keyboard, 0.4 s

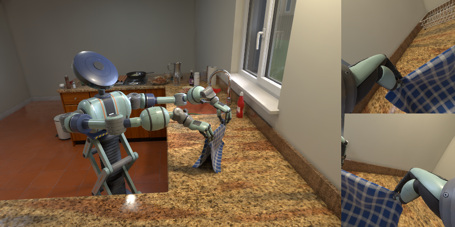R 191 577 996, 45 89 4, 77 -36 -52, 0, tips 17 38 125, 21 52 126, 4 52 124, -13 47 121. L 315 578 1178, 14 99 -10, -82 17 55, 0, tips 18 -36 125, 22 -51 126, 6 -49 125, -13 -47 122. Camera 771, -1 39 92, 100 3 0

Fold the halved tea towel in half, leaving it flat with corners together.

R> d17 r26 s30 k1 e9 l5 L> d47 r25 s50 k1 e9 l1
